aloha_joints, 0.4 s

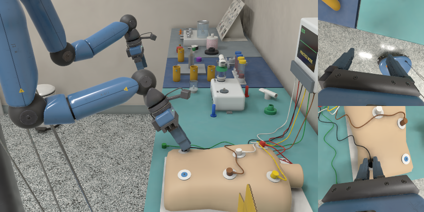R joints -6 -6 107 -23 -75 -158, 497 -256 100, 46 -33 -83, -31 -93 20, 15. L joints 24 9 101 6 -97 141, 504 376 124, 24 -1 -97, -27 -96 -6, 94. Torso joints 817. Base. Camera 227 -1056 633, 21 88 -43, 97 -25 -3
[0.412, 0.153, 1.755, 0.104, -1.684, 2.468, 1.00, -0.102, -0.109, 1.875, -0.395, -1.313, -2.765, 0.16, 0.817, 0.000, 0.000, 0.000]

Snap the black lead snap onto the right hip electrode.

[0.412, 0.153, 1.754, 0.104, -1.683, 2.468, 1.00, -0.100, -0.109, 1.873, -0.394, -1.311, -2.767, 0.37, 0.818, 0.000, 0.000, 0.000]
